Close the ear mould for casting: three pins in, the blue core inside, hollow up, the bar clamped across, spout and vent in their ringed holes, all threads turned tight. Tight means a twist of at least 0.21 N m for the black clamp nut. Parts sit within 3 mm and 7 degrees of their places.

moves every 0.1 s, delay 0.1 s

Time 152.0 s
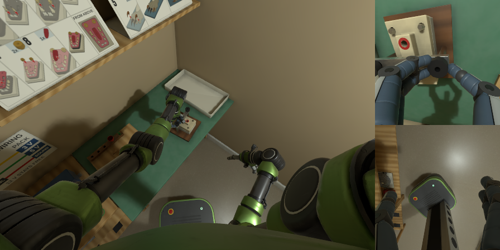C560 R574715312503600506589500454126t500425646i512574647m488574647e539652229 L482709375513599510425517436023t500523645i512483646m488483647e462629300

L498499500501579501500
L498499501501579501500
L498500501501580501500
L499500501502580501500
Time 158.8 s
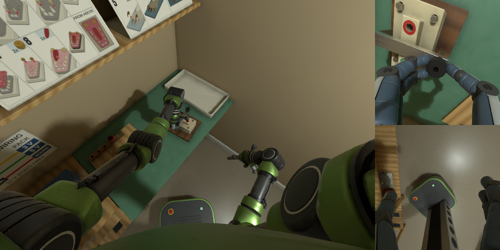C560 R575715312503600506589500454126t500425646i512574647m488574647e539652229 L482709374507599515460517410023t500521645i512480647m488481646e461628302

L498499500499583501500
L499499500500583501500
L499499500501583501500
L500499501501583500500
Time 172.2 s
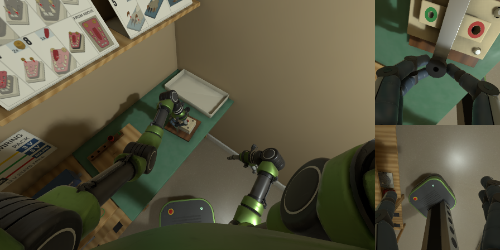C560 R575715312503600506589500454126t500425646i512574647m488574647e539652230 L483710375485599508589517457023t500521645i512480646m488481646e456636294

L498499497498583499500
L498498498498583500500
L498498498499582500500
L498498499499582501500
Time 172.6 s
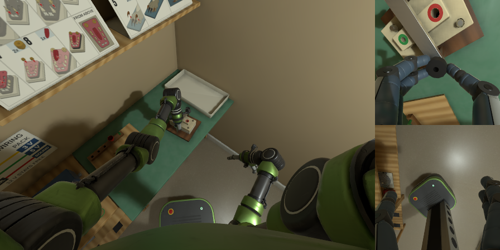C560 R575715312503600506589500454126t500425646i512574647m488574647e539652230 L483710375497599516523516404023t500521645i512480646m488481646e459630301

L498498499499583501500
L498498500499583501500
L498498500500583501500
L498499500500583501500
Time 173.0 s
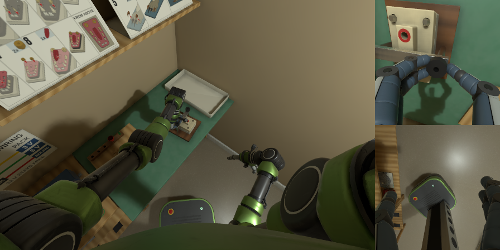C560 R575715312503600506589500454126t500425646i512574647m488574647e539652229 L482710375511599512441516421023t500521645i512481646m488481646e462628302

L499498501501583501500
L499498501501583502500
L500498501501584501500
L500498501501584501500
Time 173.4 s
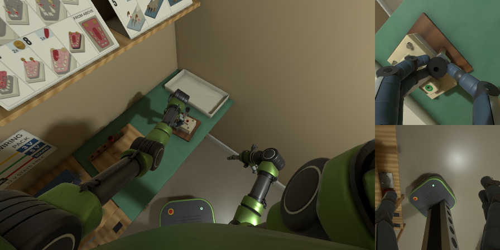C560 R575715312503600506589500454126t500425646i512574647m488574647e539652229 L482710375517599500402517495023t500521645i512481646m488481646e463632297

L501498501501584501500
L501498501502583500500
L502498500502583500500
L502498500502583499500
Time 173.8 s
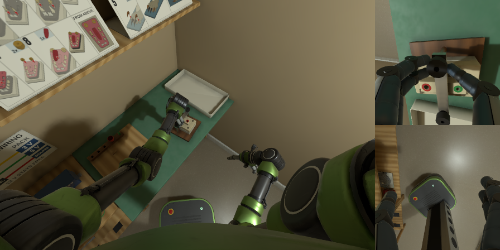C560 R575715312503600506589500454126t500425646i512574647m488574647e539652229 L482710375511598486434518573023t500522645i512481646m488482646e460638289

L502498500502579499500
L501498500503558499500
L501498500503534499500
hold
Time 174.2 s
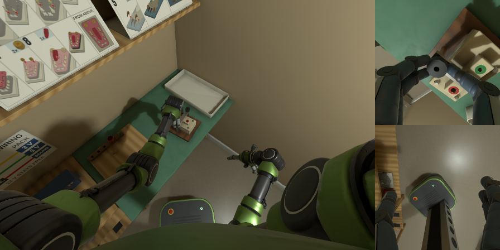C560 R575715312503600506589500454126t500425646i512574647m488574647e539652229 L483710375499599483504517598023t500522645i512481646m488482646e457641285

L500498500
hold
hold
L499498500500492500500t500492498i500505499m500505499
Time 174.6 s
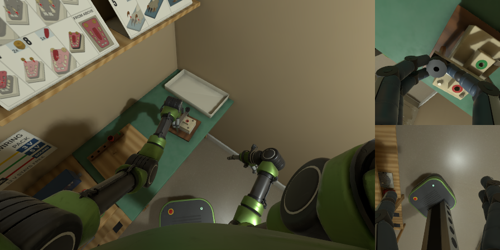C560 R575715312503600506589500454126t500425646i512574647m488574647e539652229 L483710375498599484511516598023t500521645i512481646m488481646e457642284

L499497500500482500500t500497499i500502499m500502499
L498497500500461500500t500501500i500499500m500499500
L497498499500442500500t500503500i500498500m500499500
L497498498500427500500t500503500i500498500m500498500
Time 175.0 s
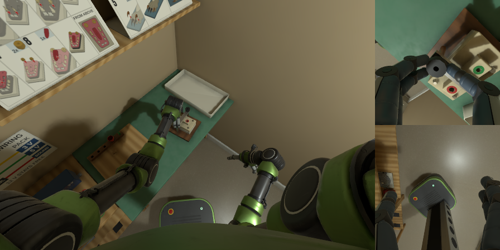C560 R575715312503600506589500454126t500425646i512574647m488574647e539652230 L483709376502599484489516598026t500522645i512479647m488479647e457642285

L497499498500420501500
L498499498501418501500
L498499498501417502500
L498499498500417502500
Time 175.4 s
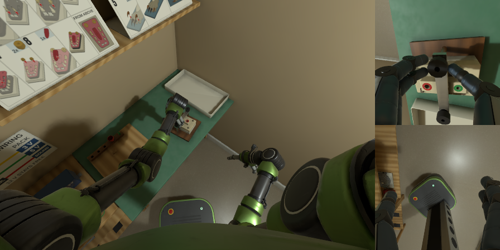C560 R574715312503600506589500454126t500425646i512574647m488574647e539652230 L482709375514599490420517557030t500525645i512477647m488478647e460639289

L498499497500417501500
L499499497500417501500
L499499496500417501500
L500498497499417501500
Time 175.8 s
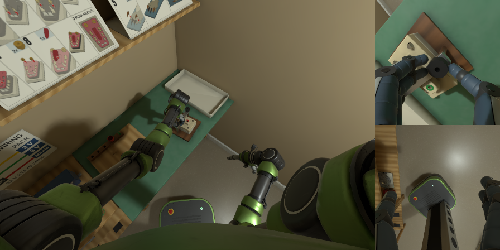C560 R574715312503600506589500454126t500425646i512574647m488574647e539652229 L482710375516599505405517474030t500525645i512477647m488478647e462633296

L500498496499417500500
L500498497499417500500
L501498497499417500500
L501498498499417500500i500499500m500498500
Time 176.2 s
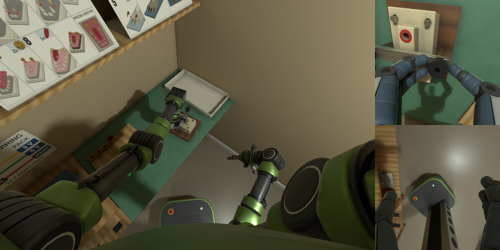C560 R574715312503600506589500454126t500425646i512574647m488574647e539652229 L483709374506599516460517410031t500525645i512477647m488478647e462628302

L501498498499417499500t500499500
L501499498499417499500i500499500
L501499499499417499500t500500501i500499500
L501499499499417499500
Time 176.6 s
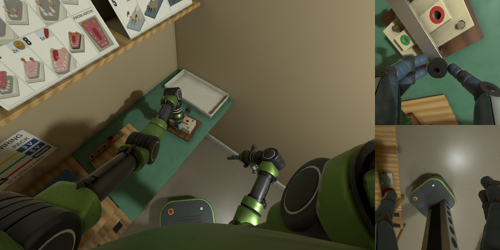C560 R574715312503600506589500454126t500425646i512574647m488574647e539652229 L483709375492599515545517412031t500525645i512477647m488476647e459629301

L501499500500417499500t500501500
L501499500500417499500
L500499501501417499500
L500499501501417499500
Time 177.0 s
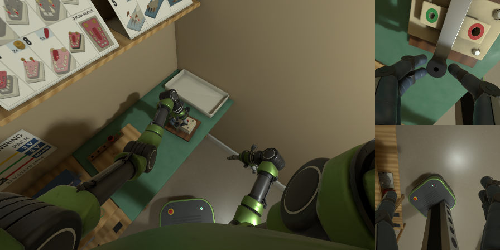C560 R575715312503600506589500454126t500425646i512574647m488574647e539652229 L483709375483599503596517479032t500526645i512476647m488476647e456635295

L499499501501417499500
L499499501501417499500
L499499501502421500500
L500499501502442500500
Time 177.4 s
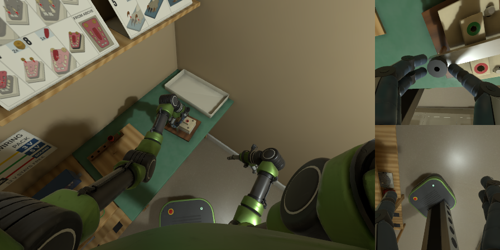C560 R575715312503600506589500454126t500425646i512574647m488574647e539652230 L483709375487599489576517562033t500526645i512476647m488476647e455640288

L501499501502466500500
hold
hold
hold
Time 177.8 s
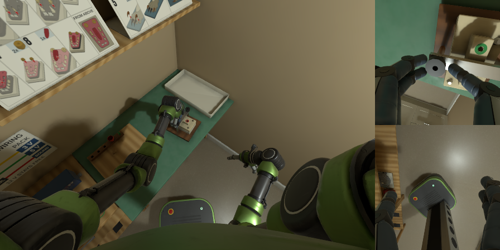C560 R574715312503600506589500454126t500425646i512574647m488574647e539652230 L483709376492599486546516587033t500526645i512476647m488476647e455642286

hold
L499500498500501500500t500496500i500504500m500505500
L499501497500503499500i500505500m500506500
L499501497500512499500t500496500i500505500
L500501498500523499500t500496501i500499500m500500499
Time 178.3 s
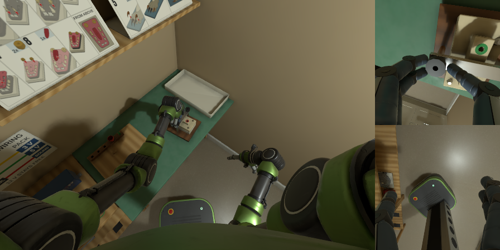C560 R575715312503600506589500454126t500425646i512574647m488574647e539652230 L483709376492599486547516587027t500523645i512478647m488479647e455642285

L500500498500541500500t500498499i500502499m500502499
L501500497500558500500t500494498i500505498m500505498
L501500496500571500500t500491496i500509497m500509497
L501499496501577499500t500490497
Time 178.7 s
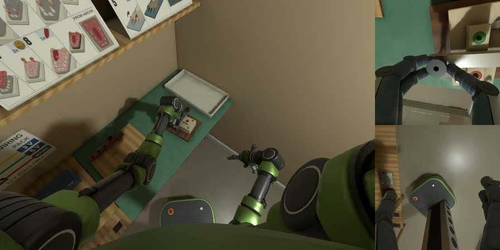C560 R574715312503600506589500454126t500425646i512574647m488574647e539652230 L483710375488599489574516566025t500522645i512479646m488480646e455641286

L501499496500579499500m500507498
L500499496500579499500t500490497
L500499497500580499500
L499499497499580499500
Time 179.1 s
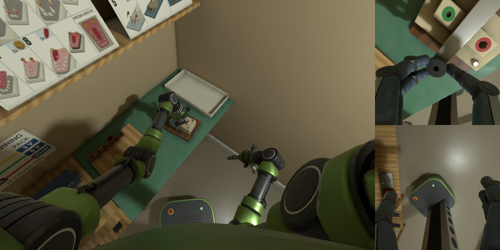C560 R575715312503600506589500454126t500425646i512574647m488574647e539652229 L483710374483599502598517491023t500521645i512480646m488481646e455638292

L499499497499580499500
L498498497499579500500
L498498497499579500500
L498498497499579500500
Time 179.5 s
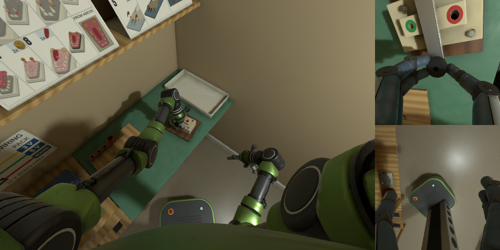C560 R574715312503600506589500454126t500425646i512574647m488574647e539652230 L483710374491599514557517420023t500521645i512480646m488481646e457632299

L498498498499579500500
L498498498499579500500
L498498499500579501500
L498498499500580501500
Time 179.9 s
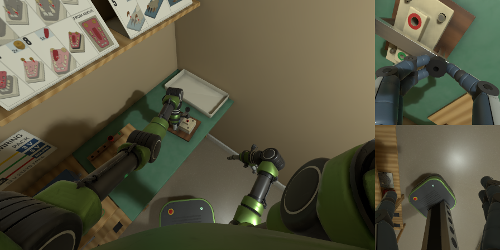C560 R575715312503600506589500454126t500425646i512574647m488574647e539652229 L482710374504599516478516404023t500521645i512480646m488481646e461628302

L498498500500580501500
L499499500500580501500
L499499500501580501500
L499498500501580501500
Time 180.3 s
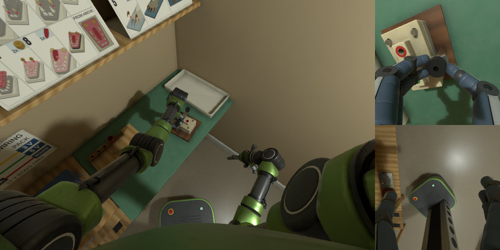C560 R575715312503600506589500454126t500425646i512574647m488574647e539652229 L482710374515599507414516453023t500521645i512480646m488481646e462630299

L500498500501581500500
L500498501502577501500
L500498500502557501500
L500499500502534500500
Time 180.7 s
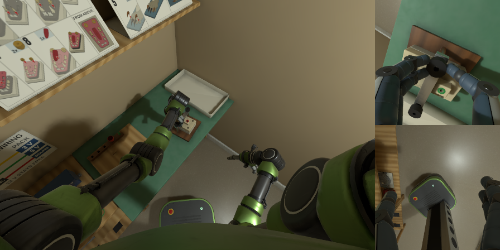C560 R575715311503600506589500454126t500425646i512574647m488574647e539652229 L482710374515599493407517533023t500521645i512481646m488481646e461636292

hold
hold
hold
hold
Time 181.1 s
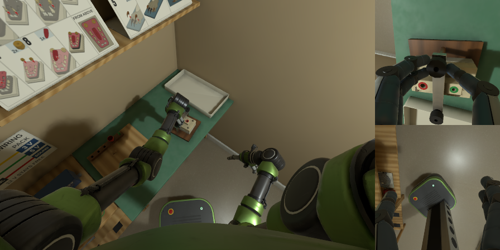C560 R574715312503600506589500454126t500425646i512574647m488574647e539652229 L482710375512599490420516558023t500521645i512480646m488481646e460638290

L500499499502502499500t500488495i500509497m500510497
L500499500502505499500t500481492i500515496m500516495
L500499500502510499500t500478491i500517495m500518494
L501499500502514499500t500479491i500517494
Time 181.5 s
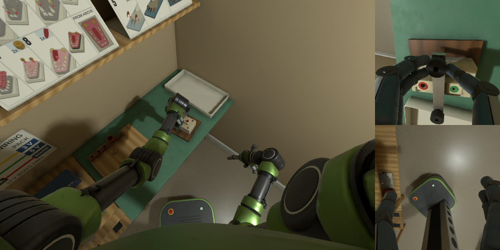C560 R574715312503600506589500454126t500425646i512574647m488574647e539652229 L482710375512599490421515560022t500520644i512480646m488481646e460638289

L501499500501512499500m500518493
hold
hold
hold
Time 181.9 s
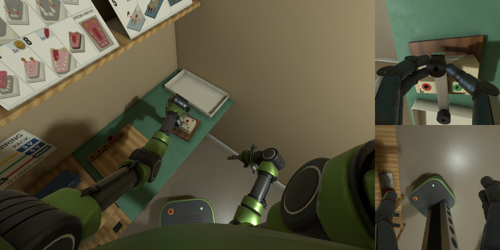C560 R575715312503600506589500454126t500425646i512574647m488574647e539652230 L482710375512599490428516568022t500520644i512481646m488481646e460639288

L500499499
hold
Lt500484494i500513496m500513496
Lt500494498i500505499m500505499
Lt500501500i500499500m500499500
Lt500502500i500498500m500498500
Lt500503500i500497500m500496500
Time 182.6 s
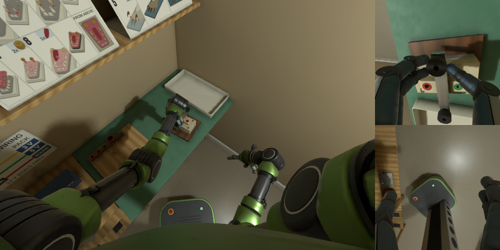C560 R575715312503600506589500454126t500425646i512574647m488574647e539652229 L482709375512599490429516568026t500522645i512479647m488480647e460639288

Lt500504500i500497500m500496500
L499499499t500512501i500489500m500488500
Lt500509501
Li500493500
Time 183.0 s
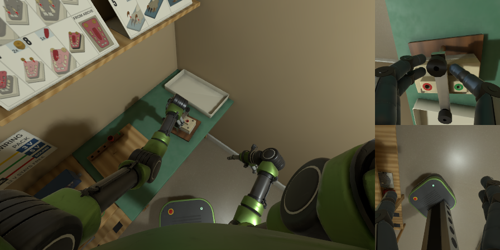C560 R575715312503600506589500454126t500425646i512574647m488574647e539652230 L482710375512599490429516569041t500530645i512472647m488472647e460639288

Lt500502500
L500498499
L500491499
L498483498501500500500
L487474496504499499500
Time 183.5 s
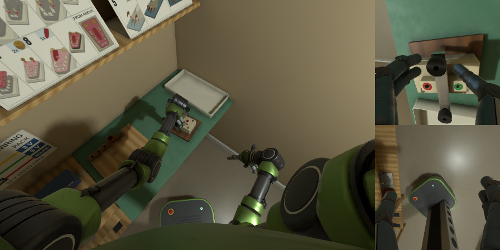C560 R574715312503600506589500454126t500425646i512574647m488574647e539652230 L482709375512599490429516569050t500534645i512467647m488467647e460639288

L474470493508498498500
L457474490519494496500
L444481487529490494500
L436490484537485493500
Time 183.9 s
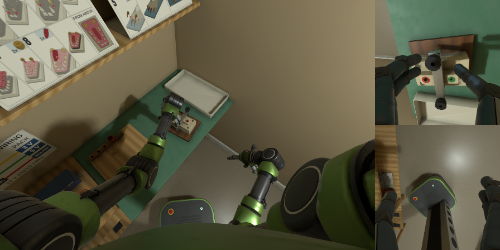C560 R574715312503600506589500454126t500425646i512574647m488574647e539652229 L476701375514599498428512568050t500534645i512467647m488467647e455644281

L433494483539481493500
L428497483533476495500
L423499484525473496500
L419501485515470497500
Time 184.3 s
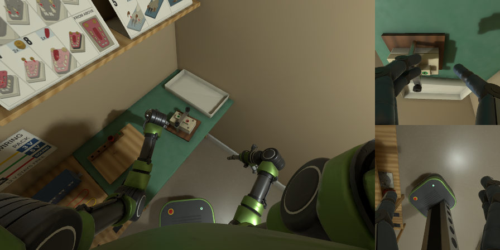C560 R575715312503600506589500454126t500425646i512574647m488574647e540652230 L457698372517591537417493555050t500534645i512467647m488467647e446654257

L416503486507469497500
L415505486502468497500
L414507485500468497500
L414510485499468496500
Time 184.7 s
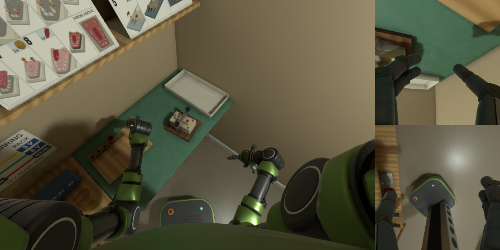C560 R575715312503600506589500454126t500425646i512574647m488574647e539652230 L431699368506585552404492525050t500534645i512467647m488467647e443655248

L415511485496468496500
L418513487488469494500
L422514490478470492500
L427517492469474489500
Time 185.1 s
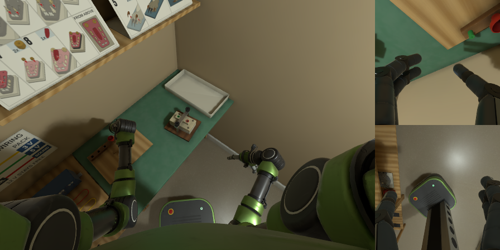C560 R575715312503600506589500454126t500425646i512574647m488574647e540652230 L405702364493587549400497492050t500534645i512467647m488467647e440654253

L432520494465478487500
L441524494468484487500
L451527494474489489500
L467527493483493492500
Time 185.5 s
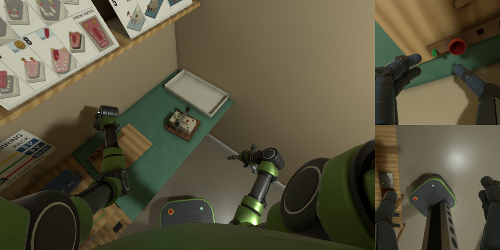C560 R575715312503600506589500454126t500425646i512574647m488574647e540652230 L383709361496599517406502467050t500534645i512467647m488467647e429646276

L481523494
L493515496
hold
hold
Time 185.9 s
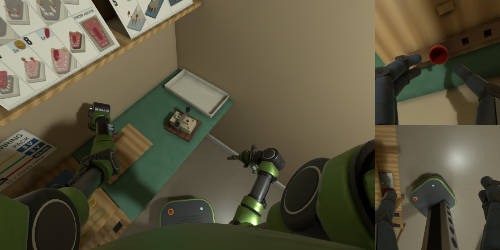C560 R575715312503600506589500454126t500425646i512574647m488574647e540652229 L375718359503600502408503461050t500534645i512467647m488467647e422638288

hold
hold
hold
L500504498i500501500m500501500
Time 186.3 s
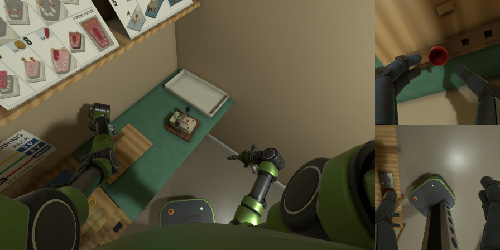C560 R575715312503600506589500454126t500425646i512574647m488574647e540652230 L374718359503600502408503461050t500534645i512467647m488467647e421638289

L500510496500500501500t500496499i500503499m500503499
L500517495t500498500i500502500m500502500
L501521495t500497500i500503500m500503500
L501520497t500500501i500500501m500501500
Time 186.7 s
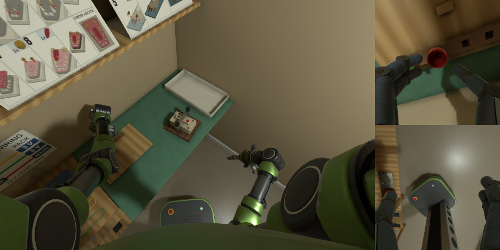C560 R575715312503600506589500454126t500425646i512574647m488574647e540652230 L374721359502600501408503461046t500532645i512469646m488469646e421638289

L501517497i500499500
L501511498t500501500i500499500
hold
hold
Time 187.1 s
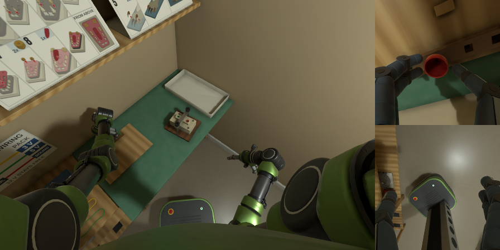C560 R575715312503600506589500454126t500425646i512574647m488574647e540652229 L375727358502600501408502461045t500532646i512469647m488470646e421636291

hold
L500499499
hold
Lt500496500i500505500m500504500
Lt500495500m500505500
Lt500495500i500506500
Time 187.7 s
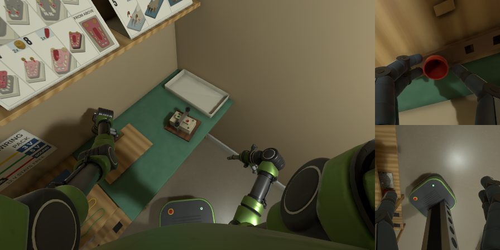C560 R575715312503600506589500454126t500425646i512574647m488574647e540652230 L374727358502600501408502461044t500531645i512470647m488470646e420636291

Lt500495500i500506500m500505500
Lt500495500i500506500m500505500
Lt500495500i500506500m500505500
Lt500499500i500502500m500501500
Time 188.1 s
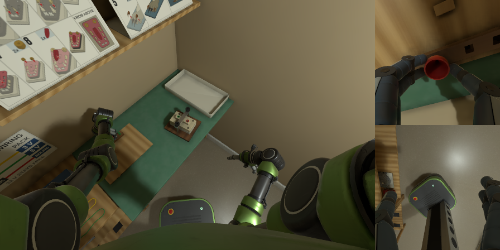C560 R575715312503600506589500454126t500425646i512574647m488574647e540652230 L374727358502600502408502461031t500525646i512477647m488476647e420636291

Lt500496498i500504498m500503499
Lt500492497i500506497m500505498
Lt500491497i500507498m500506498
Li500507498
hold
